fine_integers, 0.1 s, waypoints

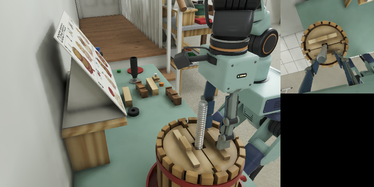R 412 348 1005, 0 0 -100, -1 -100 0, 58. Base. Camera 649 666 1317, -19 -84 -50, -97 25 -5
41167,34816,100507,-31411,159,-19,5815,0,0,0

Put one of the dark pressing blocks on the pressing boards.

40709,34307,102757,-31362,29,9,5814,-15,-4,-5
